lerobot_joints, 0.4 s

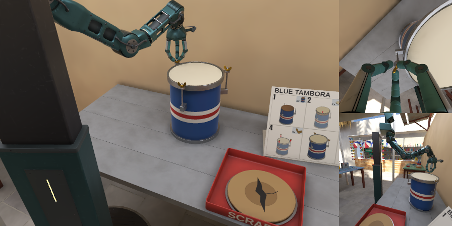R joints 45 44 69 26 -83 140, 513 -369 328, -1 0 -100, -100 3 1, 15, tips 0 -15 152, 11 6 152, -17 10 154. Torso joints 774. Base. Camera -722 -416 831, 83 6 -55, 5 -100 -4
{"j1.pos": 45.1, "j2.pos": 44.0, "j3.pos": 69.4, "j4.pos": 26.2, "j5.pos": -83.1, "j6.pos": 140.3, "grip.pos": 10, "thumb_x.pos": 0.0, "thumb_y.pos": -14.8, "thumb_z.pos": 152.5, "index_x.pos": 11.2, "index_y.pos": 6.5, "index_z.pos": 151.7, "middle_x.pos": -16.7, "middle_y.pos": 9.6, "middle_z.pos": 154.3, "t1.pos": 774.1, "forward.pos": 0.0, "left.pos": 0.0, "turn_left.pos": 0.0}

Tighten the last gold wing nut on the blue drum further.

{"j1.pos": 45.3, "j2.pos": 44.0, "j3.pos": 69.3, "j4.pos": 26.7, "j5.pos": -83.0, "j6.pos": 139.5, "grip.pos": 19, "thumb_x.pos": 0.0, "thumb_y.pos": -17.3, "thumb_z.pos": 152.5, "index_x.pos": 35.5, "index_y.pos": 20.2, "index_z.pos": 157.8, "middle_x.pos": 8.0, "middle_y.pos": -4.5, "middle_z.pos": 137.2, "t1.pos": 774.1, "forward.pos": -0.1, "left.pos": 0.0, "turn_left.pos": 0.0}
